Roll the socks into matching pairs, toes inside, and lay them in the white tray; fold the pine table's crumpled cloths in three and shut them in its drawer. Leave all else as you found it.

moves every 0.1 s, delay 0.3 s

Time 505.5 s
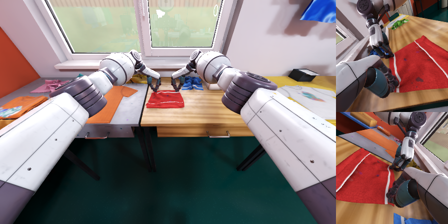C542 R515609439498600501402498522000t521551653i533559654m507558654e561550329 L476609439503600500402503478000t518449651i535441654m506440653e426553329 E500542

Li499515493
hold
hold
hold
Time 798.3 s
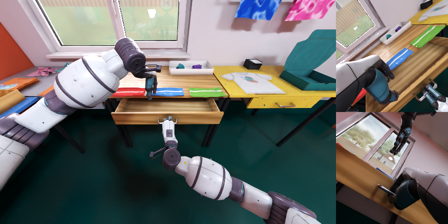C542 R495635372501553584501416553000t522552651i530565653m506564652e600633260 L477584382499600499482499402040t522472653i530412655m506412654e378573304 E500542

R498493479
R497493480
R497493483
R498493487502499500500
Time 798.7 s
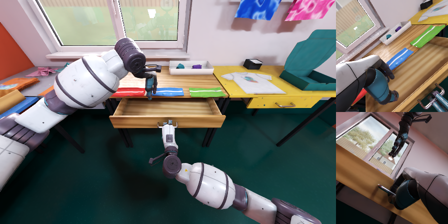C542 R495635364501554584501416554000t522552651i530565653m506564652e602634255 L477584382499600499482499402040t522472653i530412655m506412654e378573304 E500542

R498494491
hold
hold
hold
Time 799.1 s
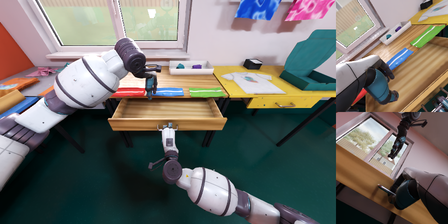C542 R495635360501553585500415553000t522552651i530565653m506563652e602635253 L477584382499600499482499402040t522472653i530412655m506412654e378573304 E500542

R497493495
R498493493
R498493491
R498493491
R497493490
R497493490
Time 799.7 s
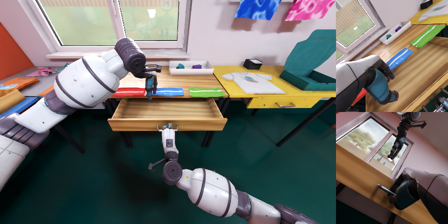C542 R495635359501552585500415552000t522552651i530565653m506563652e603635251 L477584382499600499482499402040t522472653i530412655m506412654e378573304 E500542

R498493490
R498494490
R498494490
R498493490
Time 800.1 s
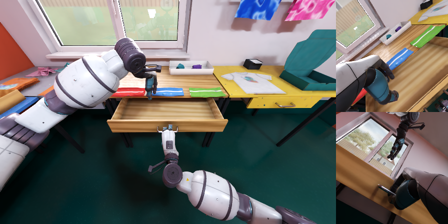C542 R495635356501552585500415552000t522552651i530565653m506563652e603636250 L477584382499600499482499402040t522472653i530412655m506412654e378573304 E500542

R498493491
R497494491
R497494490
R498493490
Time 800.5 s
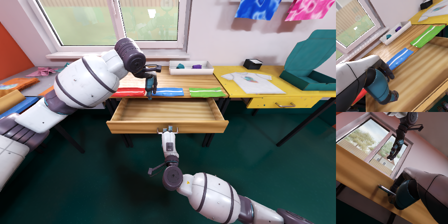C542 R495635354501552585500415552000t522552651i530565653m506563652e603636249 L477584382499600499482499402040t522472653i530412655m506412654e378573304 E500542

R498494490
R497494490
R497494490
R498494490
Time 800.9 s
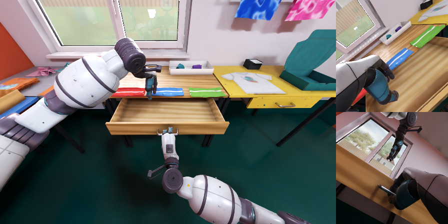C542 R495635351501552585500415552000t522552651i530565653m506563652e604637247 L477584382499600499482499402040t522472653i530412655m506412654e378573304 E500542

R498494490
R498494490
R498494490
R497494490
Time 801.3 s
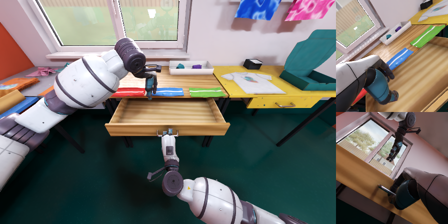C542 R495635349501552585500415552000t522552651i530565653m506563652e604637245 L477584382499600499482499402040t522472653i530412655m506412654e378573304 E500542

R498494490
R498494490501499500500
R498494490
R498494490
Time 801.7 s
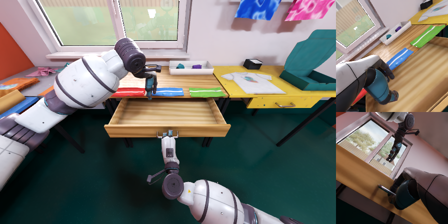C542 R495635346501552585500415552000t521552651i530565653m506563652e604638243 L477584382499600499482499402040t522472653i530412655m506412654e378573304 E500542

R498494490
R498494490
R498494491
R498494491
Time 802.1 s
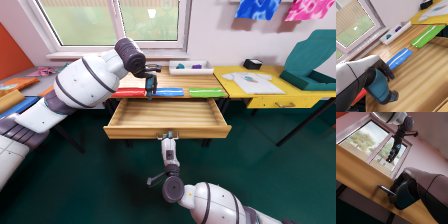C542 R495635344500552585500415552000t521552651i530565653m506563652e605638242 L477584382499600499482499402040t522472653i530412655m506412654e378573304 E500542

R498494490
R498494490
R498494490
R498494490
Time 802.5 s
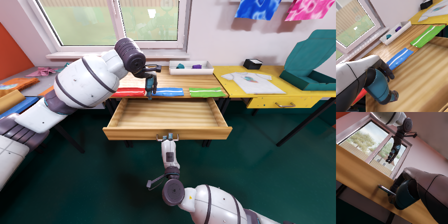C542 R495635341500552585500415552000t522552651i530565653m506563652e605638240 L477584382499600499482499402040t522472653i530412655m506412654e378573304 E500542

R498494490
R498494490
R498494491
R498494491
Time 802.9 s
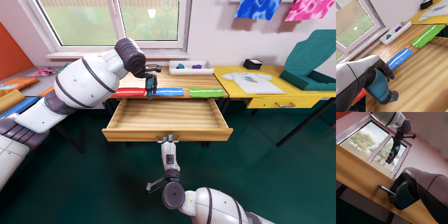C542 R495635339500552585500415552000t522552651i530565653m506563652e605639239 L477584382499600499482499402040t522472653i530412655m506412654e378573304 E500542

R498494491
R498494490
R498494490
R498494490
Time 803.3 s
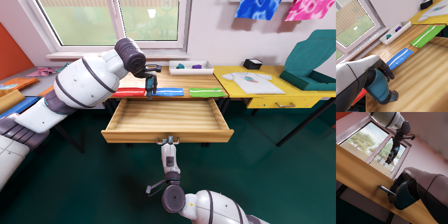C542 R495635336500552585500415552000t522552651i530565653m506563652e606639237 L477584382499600499482499402040t522472653i530412655m506412654e378573304 E500542

R498494490
R498494490
R498495490
R498495490
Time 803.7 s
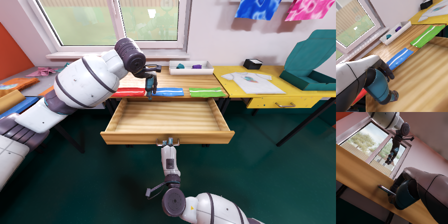C542 R495635334500552585500415552000t522552651i530565653m506563652e606639235 L477584382499600499482499402040t522472653i530412655m506412654e378573304 E500542

R498495490
R498495491
R498494490
R498494488501499500500
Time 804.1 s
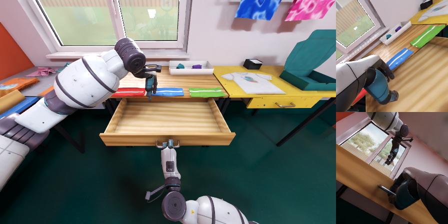C542 R495635331500552585500415552000t522552651i530565653m506563652e606639234 L477584382499600499482499402040t522472653i530412655m506412654e378573304 E500542

R500499499500500500500t504529486i499477490m501493497
hold
hold
Rt505529486i501476489m500494497
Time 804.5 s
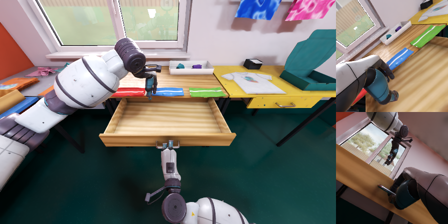C542 R495635330500552586500414552000t522553651i530566654m506564652e606639233 L477584382499600499482499402040t522472653i530412655m506412654e378573304 E500542

hold
R500500500
hold
hold
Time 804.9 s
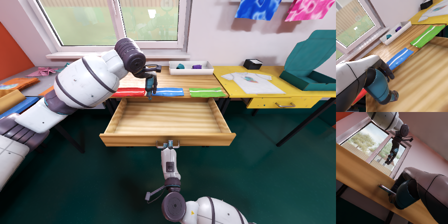C542 R495636331500552585500415552000t520554651i528565654m506562652e606640233 L477584382499600499482499402040t522472653i530412655m506412654e378573305 E500542

R500499499i500476489
hold
Rt503518493i500485494m501497498
Rt500503499i499498499m500499500
Rt499499499i500501500m500501500
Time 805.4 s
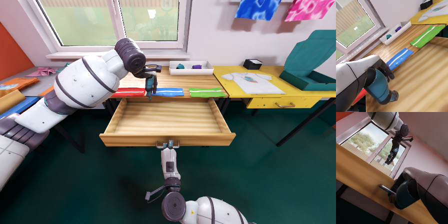C542 R495636332500552585501415552000t521553651i530565654m506561652e606640233 L477584382499600499482499402040t522472653i530412655m506412654e378573305 E500542

Rt499499499i500502500m499501500
Rt499499499m500502500
Rt499499500i500501500
Rt500496500i500504500m500504500
Rt500490501i500508500m500510501
Rt500486502i500511500m500515502
Rt501485502i500512500m500516502
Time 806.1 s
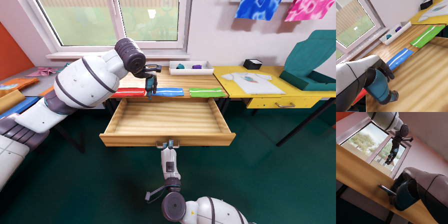C542 R495636332500552585500415552000t520551651i529568655m505564652e606640233 L477584382499600499482499402040t522472653i530412655m506412654e378573305 E500542

Ri500509500
Rm500506501
hold
hold
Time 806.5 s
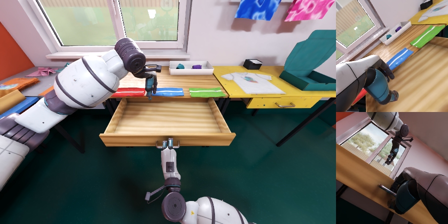C542 R495636332500552585500415552025t520536653i529581654m505581654e606640233 L477584382499600499482499402040t522472653i530412655m506412654e378573305 E500542

hold
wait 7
R500495493
R500491487
R500490485
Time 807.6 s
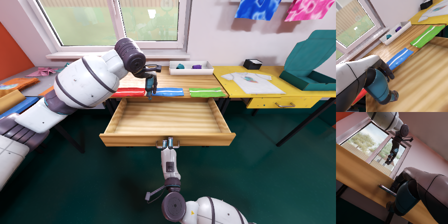C542 R495636332500552585500415552031t521532653i530584654m505584655e606640233 L477584382499600499482499402040t522472653i530412655m506412654e378573305 E500542

R500491486
R499492487500501500500e500501496
R499492488
R500495493
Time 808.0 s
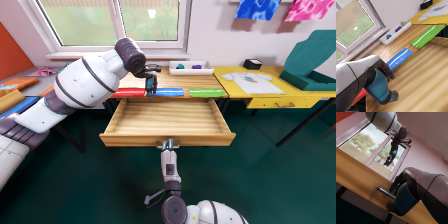C542 R495632327500552585500415552031t521532653i530584654m505584655e606640231 L477584382499600499482499402040t522472653i530412655m506412654e378573305 E500542

hold
R500500500
hold
R500498500t500498501i500502500m501502500 Lt500501500i500499500m500499500
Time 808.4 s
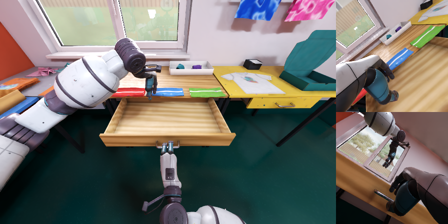C542 R495630323501552585501415552031t521532653i530584654m505584655e606641230 L477584382499600499482499402040t522472653i530412655m506412654e378573305 E500542

R502491500501499500500t500494501i500505500m501505500 Lt500505500i500495500m500495500
R505482500503498500500t501491500i500508500m500508500 L501500500501500500500
R510473501505498500500i500507500m500507500e515490507 L501501501502500499500
R515467502505497500500e521486509 L502502501502500499500
R524464507503497500500t500498500e529480509 L505501502503500499500
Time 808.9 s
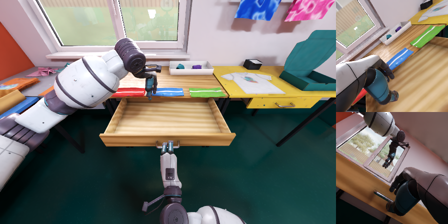C542 R496627323500551586500414551038t521529654i530587654m506587655e608640230 L477584382499600499482499402046t521475653i530409655m506409655e378573305 E500542

R532464512501497500500e536473509 L510501503505500499500
R539469516e542466509 L515501504506500499500
R542476519500498500500e546460505 L517502505506500499500
R544483522499497500500e547455502 L520502505506500499500
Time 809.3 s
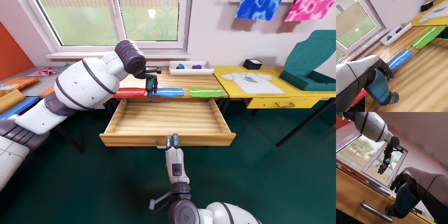C542 R504613325497547588498412547050t522523653i530593655m506593655e619631234 L479584383501600503482503402050t521477653i530407655m506407655e378574304 E500542

R545487523497497500500e547451500 L523503504506500499500
R546490525495497499500e545446499 L526504503506500499500
R546491526493497499500e542443497 L528504503507500499500
R546492528492498499500e537443496 L531505503507500499500
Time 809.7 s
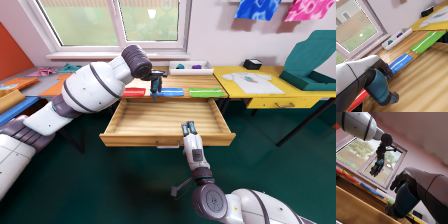C542 R521604333493548587496412548050t522522653i530593655m506593655e639613235 L486585385503599512482512402050t521477653i530407655m506407655e383577307 E500542

R545493528492498499500e532444495 L532506503508500499500
R545494530493498499500e527447494 L534506504508500499500
R544496531493498499500e522452493 L535508504508501499500
R544497531493498499500e518457492 L538508506509500498500
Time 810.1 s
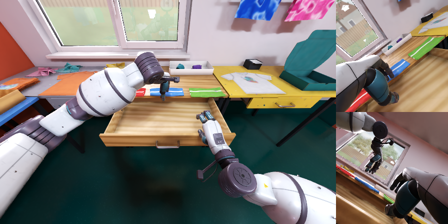C542 R541601344491557582493418557050t522522653i530593655m506593655e654589233 L498586387504598521482522404050t521477653i530407655m506407655e391580310 E500542

R545497532494498499500e514461493 L542510506510500498500
R546498534494499499500 L545513506511500498500
R544498536494499499500 L546514507511500498500
R540498537494499499500 L544515509510500498500e533514504
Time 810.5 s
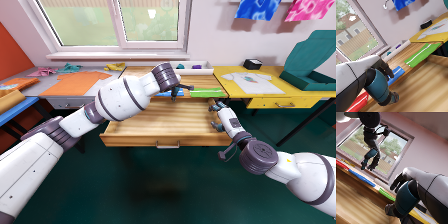C542 R559600356489565575490424564050t522522653i530593655m506593655e662571230 L514589389506594533483533407050t521477653i530407655m506407655e402585313 E500542

R535498538494499499500 L541515510510501499500e531511504
R528499540495500499500 L536515512509500499500e528510502
R521501543496500500500 L532516513508500498500e527510501
R516504547496500500500 L529514517507500498500
